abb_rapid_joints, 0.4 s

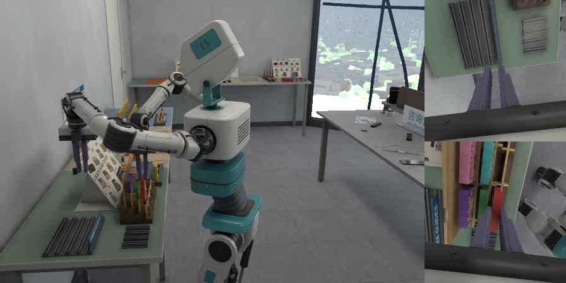R joints 121 -8 -114 90 -56 65 -31, 360 96 191, 0 0 -100, -91 -42 0, 15. L joints 127 61 -111 93 108 -101 -35, 451 370 322, 1 -1 -100, -91 -42 -1, 14. Torso joints 393. Base. Camera -471 1466 864, 33 -89 -31, -94 -34 0
T_ROB_R: MoveAbsJ [120.7,-8.3,-114.2,90.1,-56.1,65.1,-30.7], vmax, fine, tool0;
T_ROB_R: g_MoveTo 15.0;
T_ROB_L: MoveAbsJ [127.5,61.0,-110.6,92.7,108.2,-101.2,-34.9], vmax, fine, tool0;
T_ROB_L: g_MoveTo 13.7;
Set_torso [393.2];
Set_base [0.0,0.0,0.0];

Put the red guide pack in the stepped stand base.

T_ROB_R: MoveAbsJ [119.1,-9.0,-115.6,90.4,-57.6,63.2,-29.9], vmax, fine, tool0;
T_ROB_R: g_MoveTo 0.0;
